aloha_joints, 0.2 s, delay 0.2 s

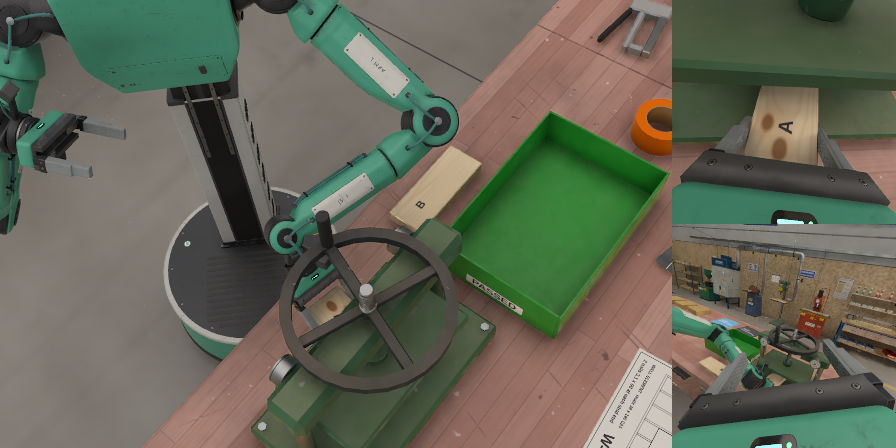R joints 37 23 -12 138 -104 68 -21, 458 -57 512, 34 94 -7, 88 -29 36, 110. L joints 41 44 -75 108 6 -90 -79, 581 284 45, 58 41 -70, 58 -82 0, 90. Torso joints 860. Camera 1297 342 1530, -53 -2 -84, 9 99 -8
[0.722, 0.769, -1.305, 1.892, 0.111, -1.564, -1.375, 0.82, 0.653, 0.409, -0.205, 2.404, -1.810, 1.181, -0.370, 1.00, 0.860]

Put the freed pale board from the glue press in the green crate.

[0.625, 1.043, -1.387, 2.192, -0.007, -1.377, -1.425, 0.73, 0.653, 0.409, -0.205, 2.402, -1.811, 1.181, -0.371, 1.00, 0.860]
